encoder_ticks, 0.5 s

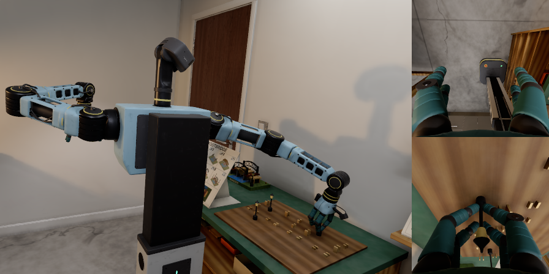R joints 121 111 75 55 95 87 -75, -254 -586 44, 25 0 -97, 1 100 0, 3, tips 19 -9 131, 19 11 132, -19 6 131, -19 -9 131. L joints 106 53 -92 107 -78 97 -35, 449 208 280, 0 0 -100, 0 -100 0, 112, tips 19 66 131, 19 -66 131, -19 -66 131, -19 66 131. Torso joints 778. Base. Camera -912 398 567, 84 -52 -18, -51 -85 9
3427,3307,2897,2679,3125,3035,1195,3,19,-9,131,19,11,132,-19,6,131,-19,-9,131,3252,2650,1000,3263,1163,3155,1645,112,19,66,131,19,-66,131,-19,-66,131,-19,66,131,778,0,0,2048

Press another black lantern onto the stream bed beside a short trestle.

3427,3306,2897,2681,3125,3036,1194,1,19,3,126,19,-6,123,-19,-10,123,-19,7,123,3252,2650,1000,3263,1163,3155,1645,112,19,66,131,19,-66,131,-19,-66,131,-19,66,131,778,0,0,2048
